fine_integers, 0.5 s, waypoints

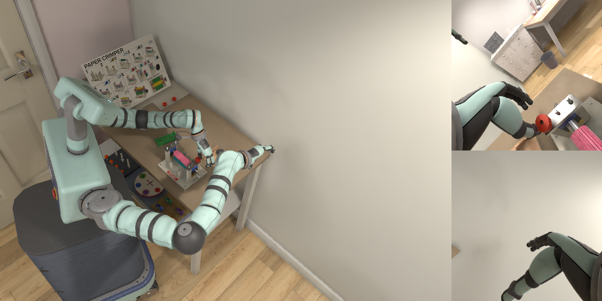R 649 -238 312, 47 7 -88, 87 13 48, 81, tips 13 -10 103, 18 89 104, 3 90 105. L 519 -46 123, 0 1 -100, -34 94 1, 35, tips 9 -14 104, 20 -61 106, 6 -61 105. Base. Camera 81 -863 1363, 34 52 -78, 89 -45 9
64857,-23825,31245,18033,20978,5311,8060,1262,-1036,10330,1783,8901,10427,340,8965,10527,51924,-4584,12278,5383,-30920,-100,3490,869,-1378,10447,2029,-6135,10590,563,-6121,10528,0,0,0

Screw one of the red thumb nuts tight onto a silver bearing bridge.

64696,-23974,31320,18022,20972,5319,8060,1258,-1031,10331,1785,8896,10429,337,8961,10529,49356,-4677,12352,5411,-30971,-43,2850,1623,-1962,10432,2024,-6132,10588,557,-6074,10523,-5,-22,-6
